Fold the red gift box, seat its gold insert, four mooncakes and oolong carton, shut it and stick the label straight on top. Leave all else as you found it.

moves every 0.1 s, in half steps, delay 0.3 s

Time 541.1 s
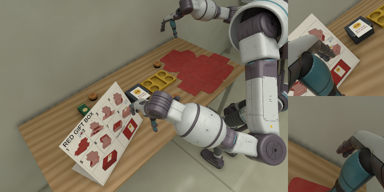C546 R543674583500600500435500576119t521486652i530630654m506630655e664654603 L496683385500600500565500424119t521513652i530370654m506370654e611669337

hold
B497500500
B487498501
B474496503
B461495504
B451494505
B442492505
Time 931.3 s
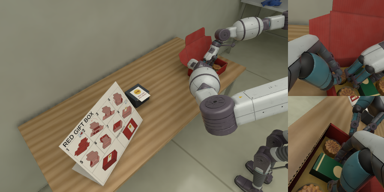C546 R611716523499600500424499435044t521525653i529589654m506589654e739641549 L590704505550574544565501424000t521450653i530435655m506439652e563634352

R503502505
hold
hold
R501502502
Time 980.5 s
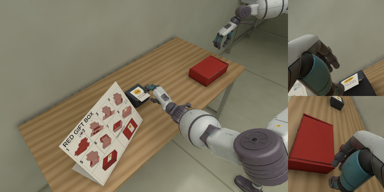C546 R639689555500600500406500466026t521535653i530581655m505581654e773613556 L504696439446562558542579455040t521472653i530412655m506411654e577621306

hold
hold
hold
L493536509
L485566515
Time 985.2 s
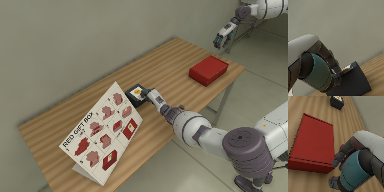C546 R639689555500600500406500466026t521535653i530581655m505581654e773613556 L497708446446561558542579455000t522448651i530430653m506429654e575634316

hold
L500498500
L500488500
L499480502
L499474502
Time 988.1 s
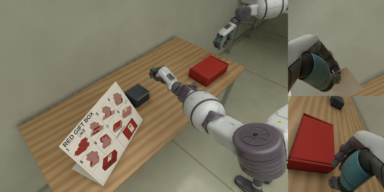C546 R639689555500600500406500466026t521535653i530581655m505581654e773613556 L517675457446562557542579455000t522447651i529431653m506431653e575620309

L599502547e491532531
L599502547500502500500
L599502547
L599504547t501488496
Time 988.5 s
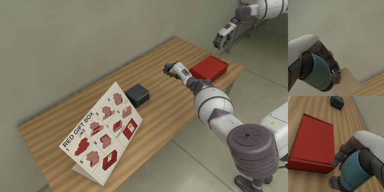C546 R639689555500600500406500466026t521535653i530581655m505581654e773613556 L537676466446562558542579455000t522447651i529431653m506431653e573627314

L597502546
L599504549e497558555
L597508552500502500500e499560564
L594510556e503566569
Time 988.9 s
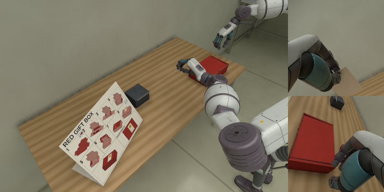C546 R639689555500600500406500466026t521535653i530581655m505581654e773613556 L558676476447561558541579454000t522447651i529432653m506431653e573638323

L592512555e510572574
L592514555e515574579
L594514556e520572583
L594514558500502500500e524572584
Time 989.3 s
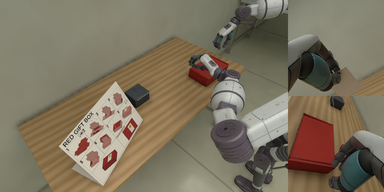C546 R639689555500600500406500466026t521535653i530581655m505581654e773613556 L575677485447561559541579454000t522447651i529432653m506431653e573647334

L594512558e530568585
L594514556e534568586
L594510558e540562588
L594514556e544560587
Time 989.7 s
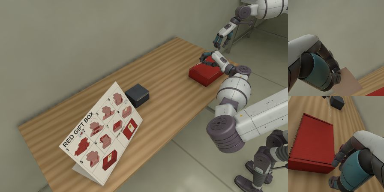C546 R639689555500600500406500466026t521535653i530581655m505581654e773613556 L597680498448561559540579454000t522447651i529432653m506431653e579666355

L592512557501502498500e548556588
L587514552e548550580
L557508535
hold
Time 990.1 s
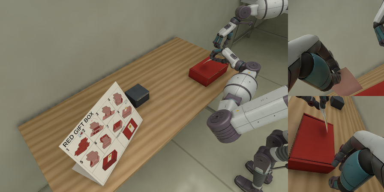C546 R639689555500600500406500466026t521535653i530581655m505581654e773613556 L614682508448561559540579454000t522447651i529432653m506431653e585675369

hold
hold
hold
hold
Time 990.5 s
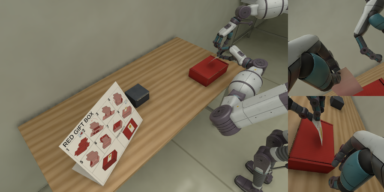C546 R639689555500600500406500466026t521535653i530581655m505581654e773613556 L626684515448562559541579453000t522447651i529432653m506431653e592682380

L493504510i500514494m500507497
L486506519
L482508526500502500500
L482510526e493492510
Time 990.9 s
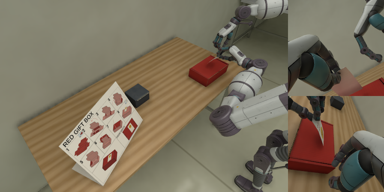C546 R639689555500600500406500466026t521535653i530581655m505581654e773613556 L626684515449562560541579453000t522447651i529432653m506431653e592682380

L480510526e493490510
L481508522500502500500e493492509
L490504514
L495502505
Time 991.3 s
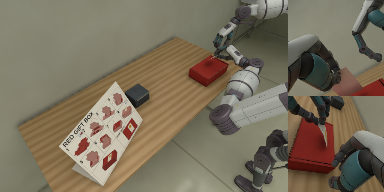C546 R639689555500600500406500466026t521535653i530581655m505581654e773613556 L622686520449562560540579453000t522447651i529432653m506432653e591681382

hold
hold
R493502496 L502508499
R486504490 L502512499
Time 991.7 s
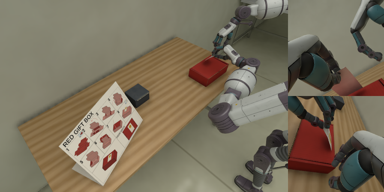C546 R639689555500600500406500466026t521535653i530581655m505581654e773613556 L620687523449562560540579453000t522447651i529432653m506432653e591681383

R483506487 L505516497501500502500
R483506487500498500500 L506516493503500503500
R482504489e481496503 L509520490505500504500
R484504489 L510520488507500504500
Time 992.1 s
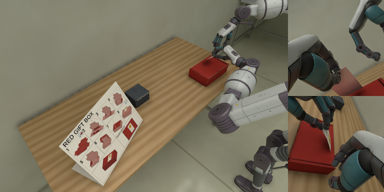C546 R638690554500600500406500466026t521535653i530581655m505581654e772614556 L621688523450562560540579453000t522447651i529432653m506432653e591681382

R484502489 L510520488507500506500
R485506487 L510520488507500506500e506506493
R483504487500498500500 L509520490507500506500
R483506487 L509522490507500506500
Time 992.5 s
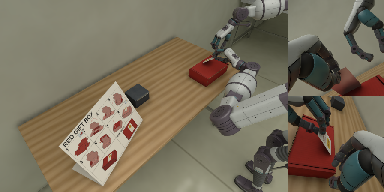C546 R634691552500600500406500466026t521535653i530581655m505581654e768613557 L622692521448558562538581456000t522447651i529432653m506432653e593683380

R482504489 L509524490507500506500
R484504489 L508522492509500507500
R484504489 L508522492509500507500
R485506487 L507524491508500508500
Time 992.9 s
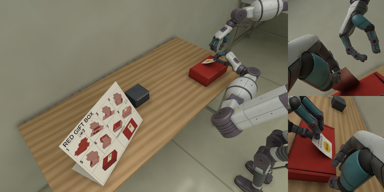C546 R630692549500600500406500465026t521535653i530581655m505581654e764615557 L624696519445552565534585460000t522447651i529432653m506432653e595686378

R483504487 L507526491510500509500
R484504489500498500500 L506524493510500509500
R490502493 L503514497507500506500
Le499498504
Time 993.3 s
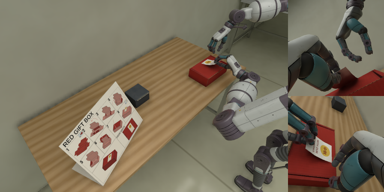C546 R627693547500600500406500465026t521535653i530581655m505581654e761615557 L626700517443545568529589465000t522447651i529432653m506432653e598688376

hold
hold
hold
L500500500
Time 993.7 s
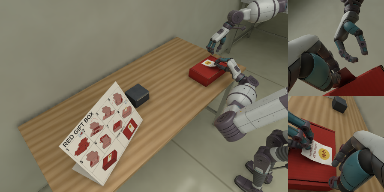C546 R625693545500600500407500464026t521535653i530581655m505581654e759616557 L626703516441540570526591469000t522447651i529432653m506432653e598688377

hold
hold
hold
R469512469e466498501
R438524439e434506498
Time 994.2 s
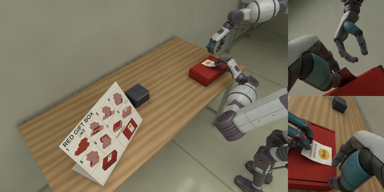C546 R625693545500600500407500464026t521535653i530581655m505581654e759616557 L626703516441541570526591469000t522447651i529432653m506432653e598688377

R427532426e423514495
R440532439e438514493
R464532459
R483530479
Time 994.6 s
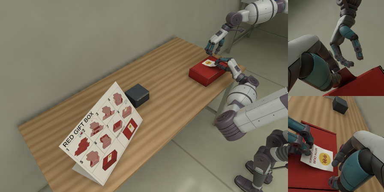C546 R620695540500600499407500464026t521534653i530581655m505581654e753616557 L627703516441541570526591469000t522447651i529432653m506432653e598688377

R498528493
R501526498
R498522499
R500524500i500501500
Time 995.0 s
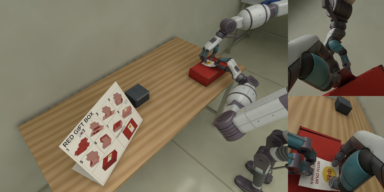C546 R611702531501600500407500464026t521534653i530581655m505581654e743619555 L626703516441541570526591469000t522447651i529432653m506432653e598688377

R502524501m501501500
R502524501t501502500i500502500
hold
Rt501503500i500503500m500502501
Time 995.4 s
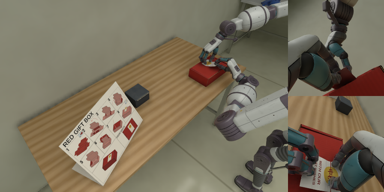C546 R611704530500600500407500464026t521533653i530579654m505580654e743621555 L626703516441540570526591469000t522447651i529432653m506432653e598688377

Lt501490497i500510496m500505498
Ri500503501 Lt500497499i500504499m500502499
L499496502t500501500i500499500m500499500
Rt500504499i500501500m500501500
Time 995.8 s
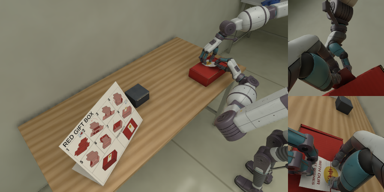C546 R611704530500600500407500464026t521534653i530580654m506581654e742621555 L626703516441541570526591469000t522448651i529432653m506432653e598688377

Rt501508499i500498500m500499500 L498494501t500499500i500501500m500501500
Rt501510498i500497499m500498500 Li500501500m500501500
Rt501511498i500495499 L498496501t500500499i500498500m500498500
Rt501510498i500496499 Lt500504499i500494500m500494500
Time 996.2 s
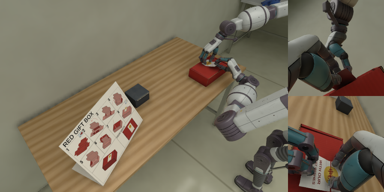C546 R611704530500600500407500464027t521534653i530581654m506581654e742621555 L626702516441541570526591469000t521450652i529431653m506431653e598688377

Rt500507498i500499500 Lt500504499
Rt500505499i500502500 Lt500503499i500498500m500497500
Rt500503500i500503501m500501501 Li500502500
Rt500502500i500503501 L500500500
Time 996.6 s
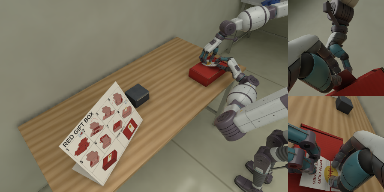C546 R611704530501600500407501464021t522537653i530577653m506579653e742621555 L626702516441541570526591469007t521454652i529427654m506426654e598688377

L503500497t500498499
Rt500501500 L507500491
L510500488t500496499
Rt499500500i500503501 L513498485t500495499
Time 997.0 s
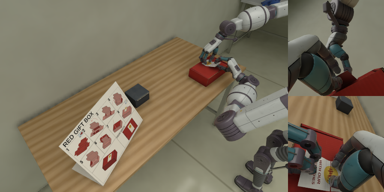C546 R611704530500600500407501464021t522537653i530578654m506579653e742621555 L626702516441540570526591469009t521456652i529428654m506426653e598688377

L516498482t500493499
Rt499500500 L518498480t500492498
L522498479e502502492
L524494475t500493497e501502490
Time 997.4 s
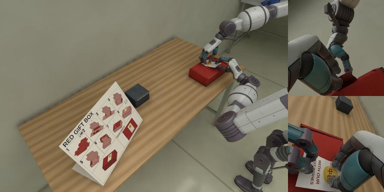C546 R611704530500600500407500464022t522536653i530578654m506578653e742621555 L628702514441540570526592469010t522457653i529429654m506426653e599689375

L524488465t500492497e501502482
L523486455t501492497e498500470
Rt497501500i500502501 L518474436e492492456
L509468426t500502500i500498500e485486444
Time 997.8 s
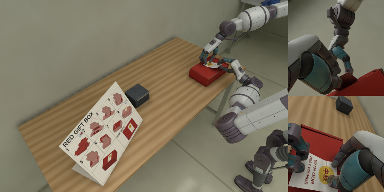C546 R611704530500600499407500464022t526536653i530578654m506579654e742621555 L630701511441540570526591469008t521456653i529429654m506426653e599689374

L498464418t500508503i501497501m500499501e479478434
Ri500502500 L493462413t500510503i501497501m500498501e477472427
Rt498499500 L492458410t500507502i501497501e476466425
Ri500503501 L493460415e480466430
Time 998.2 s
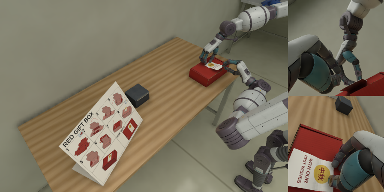C546 R611704530500600499407499464021t524537653i530578654m506579654e743621555 L634694495442541570526591469006t521453651i529427654m506426654e596686362

Ri500502501 L494476446
Rt498503500i500500501 L495492482t500501500
Rm500501500 L498502501
Ri500501500
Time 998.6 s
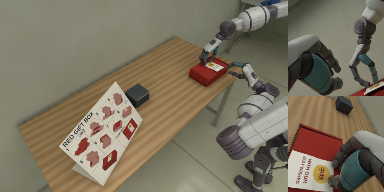C546 R611704530500600500407500464021t524537652i530578654m506579654e743621555 L633687479442541570526591469014t521459653i530424655m506424654e592681351

R501524502t498502500
Rt498500500
Ri500501500 L495504503
Rt498499500 L495504505
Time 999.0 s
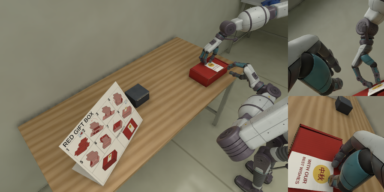C546 R611704530500600499407500464021t524538653i530579654m506580654e743621555 L633686478441541570526591469015t521460653i530424655m506424654e591680348

hold
Rt498501500i500500501 L497502503
Rt498504499i500499500m500499500
Rt498505499i500498500
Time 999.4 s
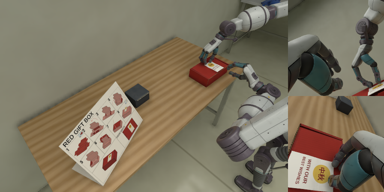C546 R611704530500600500407500464021t524537653i530578654m506580653e742621555 L632687479441540570526591469015t521460653i530424655m506424654e591680348

R501518502i500499500
R501510502t498504499
R504502501t498501500i499500500m500501500
R504496499t499499501i500501501m500501501
R508490494t499494501i500503501m500502501
R511488489
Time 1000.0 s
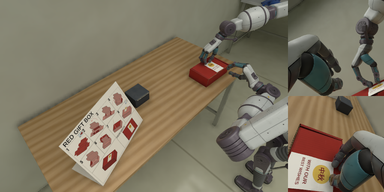C546 R611704530500600499407500464018t522541652i530578654m506579653e743621555 L632687479441541570526591469015t521460653i530424655m506424654e591680348

R515492483e512486503
R519498478
R515500483
hold
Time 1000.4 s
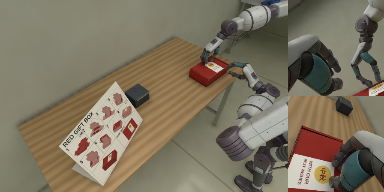C546 R612702529500600500407500464025t521535653i530581655m506580654e744620555 L632687479441541570526591469015t521460653i530424655m506424654e591680348

R501500496
hold
hold
R500494500t500498500i500502500m500503500
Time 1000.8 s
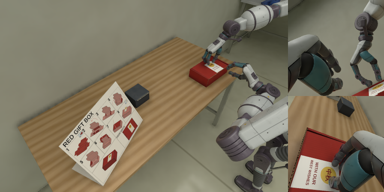C546 R615702526500600500407500464026t521535653i530581655m506581654e746619556 L632687479441541570526591469015t521460653i530424655m506424654e591680348

R500488500
R499482502t500495500i500505500m500505500
R500484500t500498500i500502500m500502500
R502486501t501496500i500504500m500504500
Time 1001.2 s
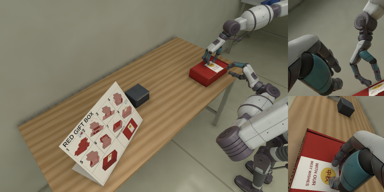C546 R615701526500600500407500464028t521534653i530582655m506582654e746619556 L632687479441541570526591469015t521460653i530424655m506424654e591680348

R505492504499498502500t501498500i500502500m500502500
R507496506499498504500t500495501i500505500m500505500
R508500508499496504500t500498501i500502500m500501500
R510500509497496503500t500495500i500504500m500504500
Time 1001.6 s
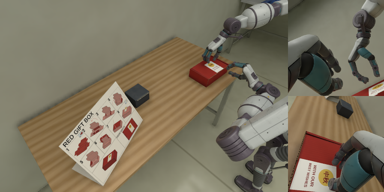C546 R615698526500600500407500464036t521530653i530586655m506587654e747617556 L632687479441541570526591469015t521460653i530424655m506424654e591680348

R510502509497496503500t500499500i500501500m500501500
R509502507498496506500t500496500i500504500m500504500
R509502507498496506500t500499500i500501500m500501500
R510502509497496503500t500496500i500504500m500504500
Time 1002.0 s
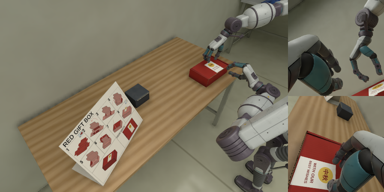C546 R617697528497600498408496461045t521525653i530591655m506591654e751618556 L632687479441541570526591469015t521460653i530424655m506424654e591680348

R510502509497496503500t500499500i500501500m500501500
R508502508499496504500t500496500i500504500m500504500
R509502507499496504500t500499500i500501500m500501500
R509502507497496503500t500496500i500504500m500504500
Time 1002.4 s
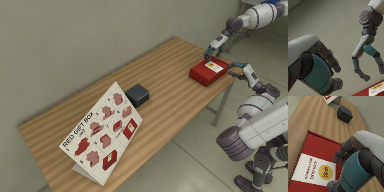C546 R618697529494600497409493459050t521523653i530594655m506594654e753620556 L632687479441541570526591469015t521460653i530424655m506424654e591680348

R510502507496496505500t500499500i500501500m500501500
R510502509498496506500t500496500i500504500m500504500e515504500
R510502509499496504500t501499500i500501500m500501500
R508500508497496503500t501495500i500504500m500504500
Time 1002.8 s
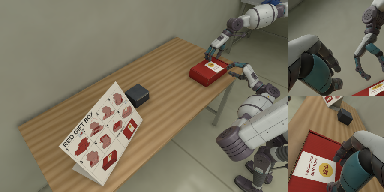C546 R620697530491599495411490456056t521520653i530597655m506597655e756621556 L632687479441541570526591469015t521460653i530424655m506424654e591680348

R509502507497496503500t500498500i500501500m500501500
R508502508498496506500t500496500i500504500m500504500
R510502509498496506500t500499500i500501500m500501500
R510502509497496503500t500496500i500504500m500504500
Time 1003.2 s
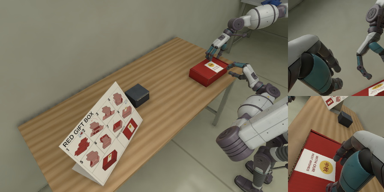C546 R622698532488599494412486454063t522517653i530600655m506600655e759623556 L632687479441541570526591469015t521460653i530424655m506424654e591680348

R508500508497496503500t500499500i499501500m500501500
R509502507497496503500t500496500i499504500m500504500
R510504507499496504500t500498500i500501500m500501500
R510502509498496506500t500495500i500504500m500504500
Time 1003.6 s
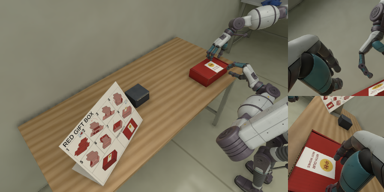C546 R623698534485598492414483451069t521514653i530603655m506603655e763625555 L632687479441541570526591469015t521460653i530424655m506424654e591680348

R510500509498496506500t500498500i500501500m500501500
R510502507497496503500t500496500i500504500m500504500
R509502507497496503500t500498500i500502500m500502500
R506506508496494505500t500495500i500505500m500505500
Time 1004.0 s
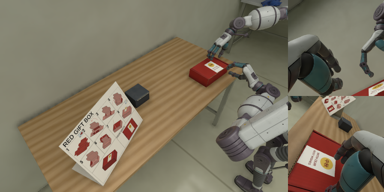C546 R625698535481598490416479449076t521510653i530606655m506606655e765627554 L632687479441541570526591469015t521460653i530424655m506424654e591680348

R508512508495492509500t500498500i500502500m500502500
R507522506494488515500t500496500i500504500m500504500
R507532504493484519500i500502500m500502500
R503538503491484518500t500495500i500505500m500505500e499552481
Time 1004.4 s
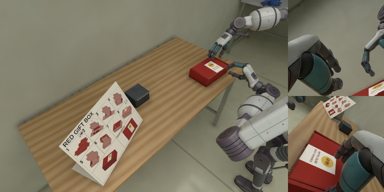C546 R627699537478597487419475447083t521506653i530610655m506610655e767630553 L632687479441541570526591469015t521460653i530424655m506424654e591680348

R501538502492486514500t500492500i500507500m500507500
R500532500495490509500t500490500i500510500m500510500
R502530499t500490499i500508500m500511500
R501524498499498502500t500492499i500508499m500509500
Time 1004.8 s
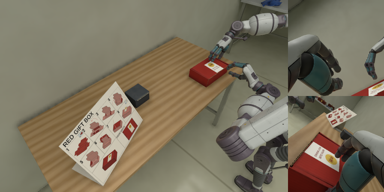C546 R627705537468593479429462440092t521502654i530614655m506614655e769640550 L632687479441541570526591469015t521460653i530424655m506424654e591680348

R502524499
R500516500
hold
R500500500
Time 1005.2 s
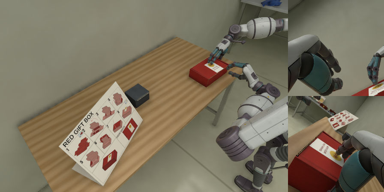C546 R628711537466591476433459438118t521489652i530627654m506627655e768646547 L632687479441541570526591469015t521460653i530424655m506424654e591680348

hold
hold
R500504500
R500508500
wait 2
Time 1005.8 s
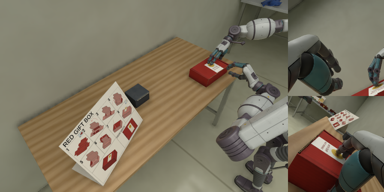C546 R628712537466591477433459438119t521488652i530627654m506628655e767647547 L632687479441541570526591469015t521460653i530424655m506424654e591680348

hold
R498504501
Rm500498500
R497502503m500498500
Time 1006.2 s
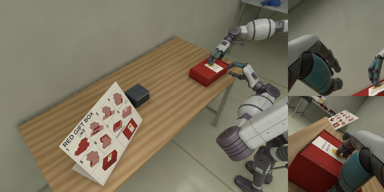C546 R628712537466591476433459439119t521488652i530628654m506629654e768647547 L632687479441541570526591469015t521460653i530424655m506424654e591680348

R495502505i500499500
R494502507
R494502507m500498501
R494502507
